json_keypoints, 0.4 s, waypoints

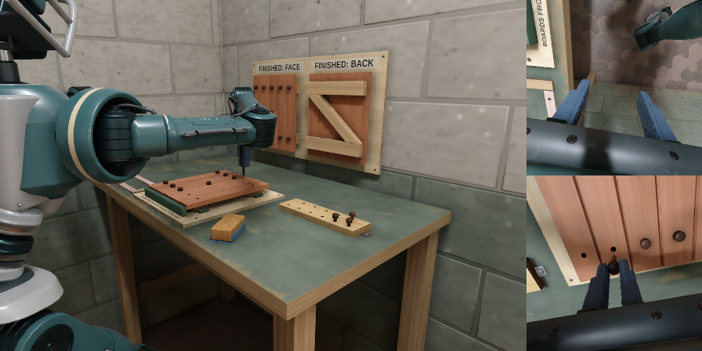R 549 -281 109, -1 0 -100, 50 87 0, 14. L 303 104 115, 1 0 -100, -80 61 0, 61. Base. Camera -481 -709 361, 91 32 -26, 33 -94 -1
{"right": {"points": [550.0, -280.7, 228.7, 540.6, -295.7, 108.8, 557.8, -266.0, 108.6]}, "left": {"points": [302.3, 103.0, 235.4, 271.3, 128.1, 115.3, 335.4, 79.2, 115.6]}, "base": [0.0, 0.0, 0.000]}

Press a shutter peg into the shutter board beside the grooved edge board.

{"right": {"points": [547.1, -280.4, 220.2, 541.9, -288.6, 100.2, 552.1, -271.0, 100.2]}, "left": {"points": [302.3, 101.8, 235.8, 271.4, 127.2, 115.7, 335.5, 78.3, 115.9]}, "base": [0.3, 0.3, 0.000]}
